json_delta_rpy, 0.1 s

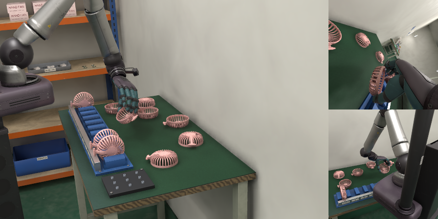R 386 -180 895, -35 -21 -91, 5 -98 21, 83, tips 15 -2 125, 21 100 125, 4 93 125, -12 92 122, -28 93 107. Base. Camera -436 -1461 1408, 58 74 -32, 77 -63 -5

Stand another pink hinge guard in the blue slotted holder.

{"arm": {"position": {"x": -8.2, "y": -2.2, "z": 3.2}, "rotation": {"roll": -1.7, "pitch": -3.6, "yaw": -7.1}, "grip": 0.70, "thumb": {"thumb_x": 0.0, "thumb_y": 1.1, "thumb_z": 0.0}}}
